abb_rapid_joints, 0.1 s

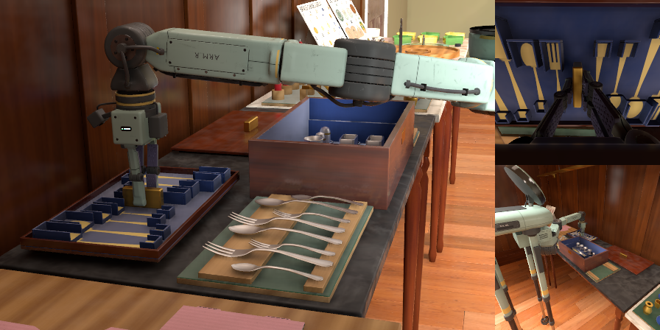R joints -59 101 91 52 80 96 4, 792 356 827, 0 0 -100, 4 -100 0, 14. Torso joints 544. Base. Camera 265 1359 1197, 31 -91 -28, -95 -31 -2
MoveAbsJ [-58.6,101.1,91.2,52.1,80.4,96.0,3.9], vmax, fine, tool0;
g_MoveTo 13.7;
Set_torso [544.0];
Set_base [0.0,0.0,0.0];

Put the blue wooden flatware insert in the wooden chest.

MoveAbsJ [-57.2,104.7,89.8,49.0,78.9,99.7,5.2], vmax, fine, tool0;
g_MoveTo 0.4;
